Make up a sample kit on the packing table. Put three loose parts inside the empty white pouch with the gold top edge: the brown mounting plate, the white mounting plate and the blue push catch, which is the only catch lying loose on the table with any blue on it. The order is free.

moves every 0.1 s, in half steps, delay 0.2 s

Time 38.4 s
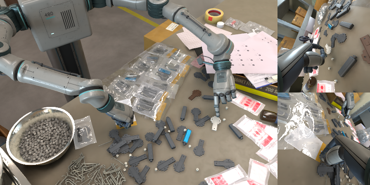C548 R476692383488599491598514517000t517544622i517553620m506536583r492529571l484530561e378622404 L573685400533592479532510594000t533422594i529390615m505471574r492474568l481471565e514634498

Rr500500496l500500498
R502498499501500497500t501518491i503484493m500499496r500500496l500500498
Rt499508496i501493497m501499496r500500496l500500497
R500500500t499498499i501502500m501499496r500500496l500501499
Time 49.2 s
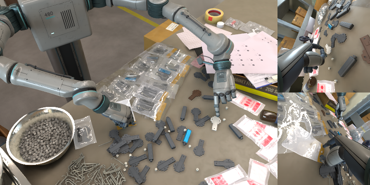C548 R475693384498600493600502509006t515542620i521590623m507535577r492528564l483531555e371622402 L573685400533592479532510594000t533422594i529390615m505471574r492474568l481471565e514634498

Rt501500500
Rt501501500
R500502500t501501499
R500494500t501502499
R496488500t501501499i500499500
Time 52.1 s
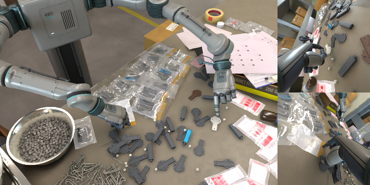C548 R472693382499600493599502514006t514540622i521588623m507535577r492528564l483531555e367624401 L573685400533592479532510594000t533422594i529390615m505471574r492474568l481471565e514634498

hold
Rt501501499
Rt501500499
R500502500t501500499
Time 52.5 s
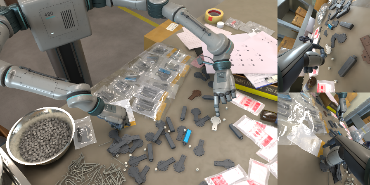C548 R472693382499600493599502514005t515542621i521588623m507535577r492528564l483531555e367624401 L573685400533592479532510594000t533422594i529390615m505471574r492474568l481471565e514634498

R500494500t501501499
R500486500499500503500t500500501
R497484499499504516500t499499502
R494486496497508528500t499498502
R497496497497506521500
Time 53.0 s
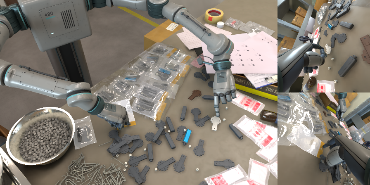C548 R471691382497600493599504514005t515542620i521588623m507535577r492528564l483531555e367623401 L573685400533592479532510594000t533422594i529390615m505471574r492474568l481471565e514634498

R499506498
R497510499501500502500
R500508500
hold
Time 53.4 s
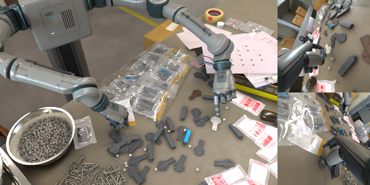C548 R470691381485598491598516510006t515540622i521588623m507535577r492528564l483531555e373619403 L573685400533592479532510594000t533422594i529390615m505471574r492474568l481471565e514634498

hold
hold
hold
R495502498
R492502497
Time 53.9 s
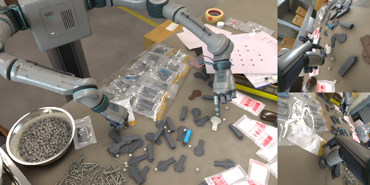C548 R470691382485598492598516510006t515540622i521587623m507535577r492528564l483531555e373620403 L573685400533592479532510594000t533422594i529390615m505471574r492474568l481471565e514634498

R492502497
R492502497
hold
hold
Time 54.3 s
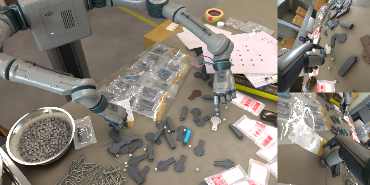C548 R469692381485598492598516510007t515540622i521588623m507535577r492528564l483531555e372619402 L573685400533592479532510594000t533422594i529390615m505471574r492474568l481471565e514634498

hold
R500494500
R500484500
R500472500
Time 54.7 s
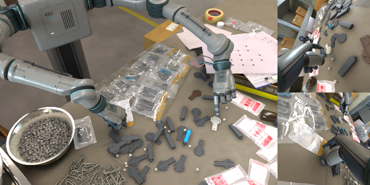C548 R468691381485598492598516510007t515540622i521588623m507535577r492528564l483531555e372619402 L573685400533592479532510594000t533422594i529390615m505471574r492474568l481471565e514634498

R500464500
R500476500
Re497504499
hold
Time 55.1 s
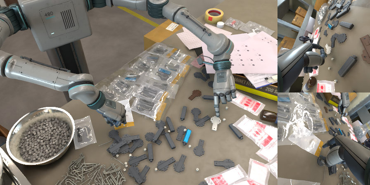C548 R468685381485598492598516510007t515540622i521588623m507535577r492528564l483531555e371617403 L573685400533592479532510594000t533422594i529390615m505471574r492474568l481471565e514634498

hold
hold
Rt500495501i500503499
Rt500480503i498508498m500500503r500500501l500500501
Rt501468503i496512497m499500506r500500503l501500505
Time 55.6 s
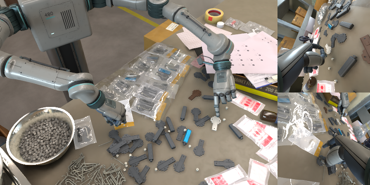C548 R468685381485598492598516510007t515540622i521588623m507535577r492528564l483531555e371617403 L573685400533592479532510594000t533422594i529390615m505471574r492474568l481471565e514634498

Rt501461500i495512496m499501506r500502510l501499508
Rt500467497m499501506r500501508l499501509
Rm500501505l499501511
Rr499501503
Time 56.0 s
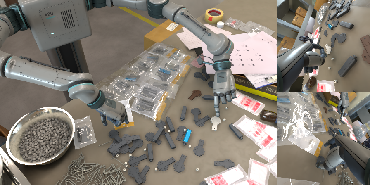C548 R468685381485598492598516510041t515511625i518599620m506535582r492529568l484531559e371617403 L573685400533592479532510594000t533422594i529390615m505471574r492474568l481471565e514634498

Rr499501503
Rt500505500i499495502r499502503l500501503
R501500502500504500500t500512500i499489503r500501502
R503500501500510500500
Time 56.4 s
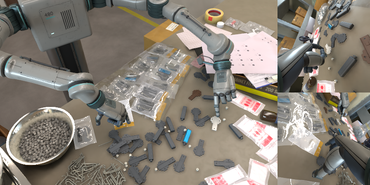C548 R468685381485598492598516510064t515491622i516603619m506536587r491530576l482531569e371617403 L573685400533592479532510594000t533422594i529390615m505471574r492474568l481471565e514634498

R503500503499518498500t500509498i500490499
R504502505501528497500t500510491i500488489
R507502506501536497500t500511487i501487484
R510502507501540497500t501511487i501490486
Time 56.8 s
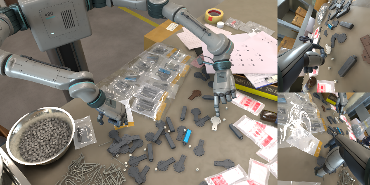C548 R469685381484599493599516500044t515504621i515590621m506536587r491531578l482532570e371614403 L573685400533592479532510594000t533422594i529390615m505471574r492474568l481471565e514634498

R508504507501544497500t502512490i502491492e515468513
R509504509501544497500t500502498i500499500m500500499r500500499
R508504507502544495500t500508497i501493497m500499497r500499497l501500498
R509504509503544497500t500502499i500498499m500500499r500500499l500500501
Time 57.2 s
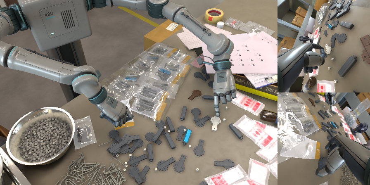C548 R470686383484599498595514474025t516517608i516577606m506536587r491531578l482532570e373608405 L573685400533592479532510594000t533422594i529390615m505471574r492474568l481471565e514634498

R509504509501544497500t501508498i501492497m500499498r500499498l501500499
R510502507501544497500t501501499i500500501m500501502r500500501l500500502
R508502507501544497500t500502499i500496499m500500501r500500499l501500500e537476529
R508504507501544497500t500498499i499503501m500501502r500500501l500501501e536480530
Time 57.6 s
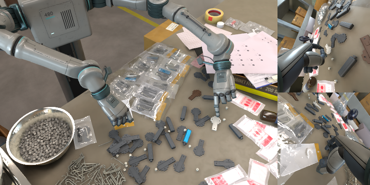C548 R472687385487599503582512444016t516522605i517572605m506536585r492531577l482532570e379600411 L573685400533592479532510594000t533422594i529390615m505471574r492474568l481471565e514634498

R508506507501544497500e538484531
R508506507501546497500e539486533
R508506507501544497500i500501500
R507508506501542497500
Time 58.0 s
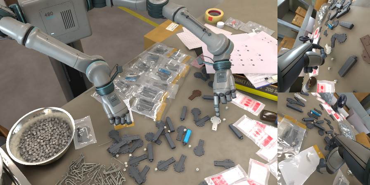C548 R474688386492599508556511418017t517523604i517573605m506536587r492531578l482533570e389595419 L573685400533592479532510594000t533422594i529390615m505471574r492474568l481471565e514634498

R504510505501536497500
R502510504501528497500
R501510502502518499500
R500508500500510500500
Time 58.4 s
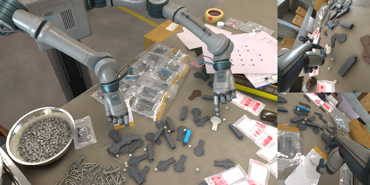C548 R475689387496599510531511406017t517523604i517573605m506537587r492531578l482533570e395594424 L573685400533592479532510594000t533422594i529390615m505471574r492474568l481471565e514634498

R500506500
hold
hold
hold
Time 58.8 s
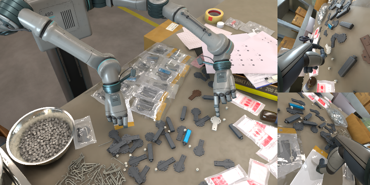C548 R475691388498599510523510403017t517523604i517573605m506537587r492531578l482533570e398595425 L573685400533592479532510594000t533422594i529390615m505471574r492474568l481471565e514634498

R497508503507502501500
R496516506510504502500
R498520505507504501500
R499520503e500514491
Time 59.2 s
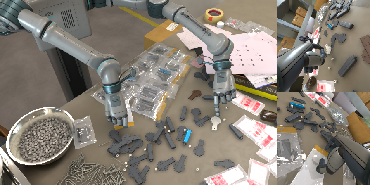C548 R475692388497599513522514403017t517523604i517573605m506537587r492531578l482533570e397596425 L573685400533592479532510594000t533422594i529390615m505471574r492474568l481471565e514634498

R500516500e501512493
R500514500
hold
hold
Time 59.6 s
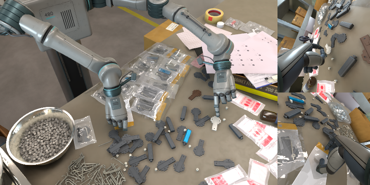C548 R475696389497599515521515403017t517523604i517573605m506537587r492531578l482533570e398598423 L573685400533592479532510594000t533422594i529390615m505471574r492474568l481471565e514634498

hold
R498506505i499501501
R497506508i499502502
R498506510
R499506512
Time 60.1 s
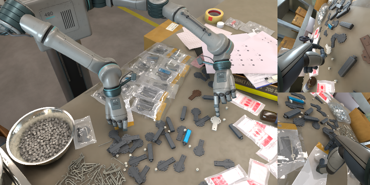C548 R475696389498599515521515403017t517523604i517573604m506537587r492531578l482533570e398598424 L573685400533592479532510594000t533422594i529390615m505471574r492474568l481471565e514634498

R498506510
hold
hold
hold
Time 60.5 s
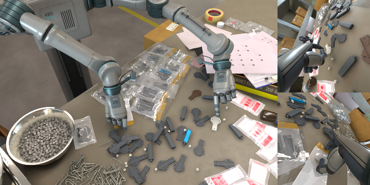C548 R475696390498599514521515403017t517523604i517574605m506537587r492531578l482533570e398597424 L573685400533592479532510594000t533422594i529390615m505471574r492474568l481471565e514634498

L488496499503504501500
L471490498503508503500
L446482496506514504500
L424476493511520506500
L411476492514522507500
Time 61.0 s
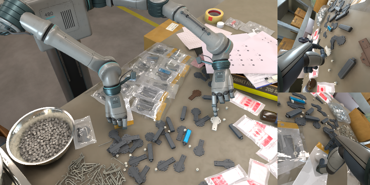C548 R475696390498599514521515403017t517523604i517574605m506537587r492531578l482533570e398597424 L570684400531593479534509594000t533422594i529390615m505471574r492474568l481471565e514633499

L401482490513524509500
L398494489513524509500
L398504488515524509500e497496493
Ri500500501 L399510487514524507500
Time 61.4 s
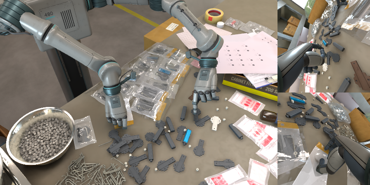C548 R475696390498599514521515403017t517523604i517574605m506537587r492531578l482533570e398597424 L551679399524595483549503587000t533422594i529390615m505471574r492474568l481471565e516627503

L399514487512524508500
L402518488513524509500
L402524488513524509500
L412536485512522508500
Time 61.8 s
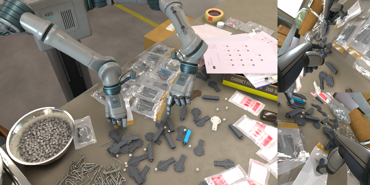C548 R475696390498599514521515403017t517523604i517573605m506537587r492531578l482533570e398597424 L528681396517598489564497577000t533422594i529390615m505471574r492474568l481471565e515626501

L428546487510518507500
L451542489506512504500e490520474
L473528493e496520486
Ri499500502 L488514497e499510498
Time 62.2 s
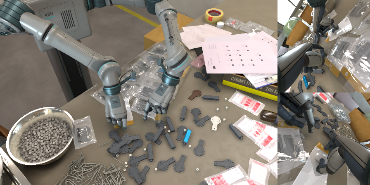C548 R475696390498599514521515403017t517523604i517573605m506537587r492531578l482533570e398597424 L508688394511599496576495565000t533422594i529390615m505471574r492474568l481471565e512627493

Le500500500
hold
hold
L490502498
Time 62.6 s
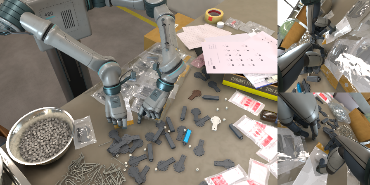C548 R475696390498599514521514403017t517523604i517573606m506537587r492531578l482533570e398597424 L505692393510599496577495564000t533422594i528390616m505471574r492474568l481471565e511630492

Ri500501500 L479500498
L481500498
L489502496
L492502497
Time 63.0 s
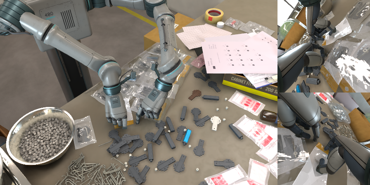C548 R475696390498599514521514403017t517523604i517573606m506537587r492531578l482533570e398597424 L502692393510599496577495564000t533422594i528390616m505471574r492474568l481471565e512629492

L492502497
L492502497i501499500
Ri499501501 L492502497
hold
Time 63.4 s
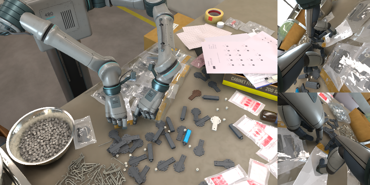C548 R475696390498599514521515403017t517523604i517573605m506537587r492531578l482533570e398597424 L500692393510599496577495564000t533422594i529390616m505471574r492474568l481471565e511629492

hold
Li500499500
hold
L500502500
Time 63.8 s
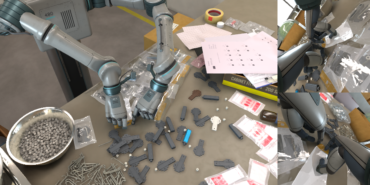C548 R475696391498599514521515403017t517523604i517573605m506537587r492531578l482533570e398597424 L499692392510599496577495564000t533422594i529390616m505471574r492474568l481471565e511628491

L496498500i500503501
L492496502i501499499
Ri499502501 Li500503501
Li501498498
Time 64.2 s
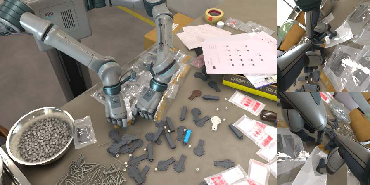C548 R475696390498599514521515403017t517523604i517573605m506537587r492531578l482533570e398597424 L498691393510599496577495564000t533422594i529391617m505471574r492474568l481471565e511628492

Li500499499
Li500499499
hold
hold
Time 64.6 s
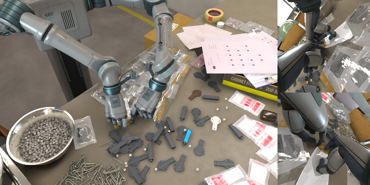C548 R475696391498599514521515403017t517523604i517573605m506537587r492531578l482533570e398597424 L498691393510599496577494564000t533422594i529390615m505471574r492474568l481471565e511628492

L504500500
L510500502
L517498503
L521496503
L535490508
L546484510
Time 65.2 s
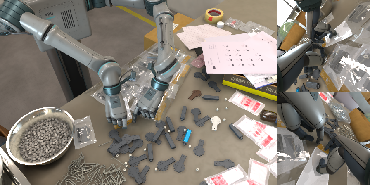C548 R475696391498599514521515403017t517523604i517573605m506537587r492531578l482533570e398597424 L500691393510599496577494564000t533422594i529390615m505471574r492474568l481471565e512628492

L534488507
L512496501
hold
hold
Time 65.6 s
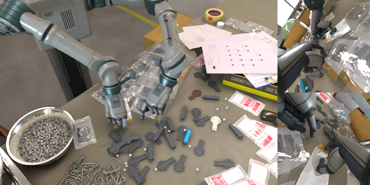C548 R475696391498599514521515403017t517523604i517573605m506537587r492531578l482533570e398597424 L507688395510599496577495564000t533422594i529390615m505471574r492474568l481471565e512627494

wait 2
R500502500 L517502503
R502494499 L535502508
R501484497 L549500511501500502500
R501476497503500501500i500499500 L552500512
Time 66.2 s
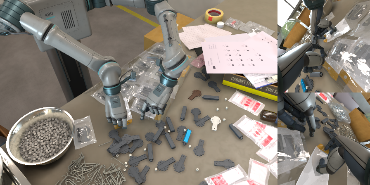C548 R475696391498599515521515403017t517523604i517574605m506537587r492531578l482533570e398597424 L509688395510599496577494564000t533422594i529390615m505471574r492474568l481471565e512627494

R502480495508500503500 L547500511
R505488491515500504500i500499499 L537500509
R508492483522500505500i500499499 L524502504e499508498
R511492480527498505500 Le500510500
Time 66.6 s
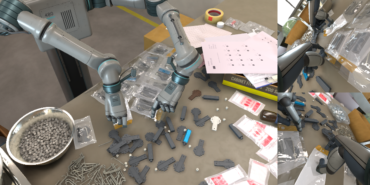C548 R475692390496598518520518404018t517523604i517574606m506537587r492531578l482533570e397597424 L519688398509599496577495564000t533422594i529390615m505471574r492474568l481471565e512629493

R512494483527500505500
R515500489527500505500
R515504495521500503500
R513506499514500502500
